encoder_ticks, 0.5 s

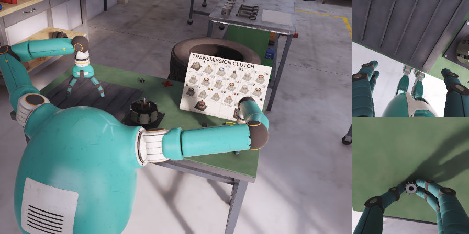R joints 85 101 -74 94 102 -76 -1, 462 -497 14, 1 0 -100, 97 26 1, 23, tips 0 -20 147, 12 20 147, -12 19 148. L joints 108 81 -56 125 -67 100 6, 382 210 168, 0 -1 -100, 39 -92 1, 126, tips 0 75 145, 12 -74 146, -12 -74 146. Torso joints 415. Base. Camera -718 -490 945, 80 20 -57, 29 -95 8
3020,3192,1209,3121,3206,1185,2038,23,0,-20,147,12,20,147,-12,19,148,3282,2972,1409,3469,1289,3187,2115,126,0,75,145,12,-74,146,-12,-74,146,415,0,0,2048

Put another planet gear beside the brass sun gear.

3033,3199,1222,3123,3211,1159,2046,6,0,-6,141,12,10,144,-12,8,143,3282,2972,1409,3469,1289,3187,2115,126,0,76,145,12,-74,146,-12,-74,146,415,0,0,2048
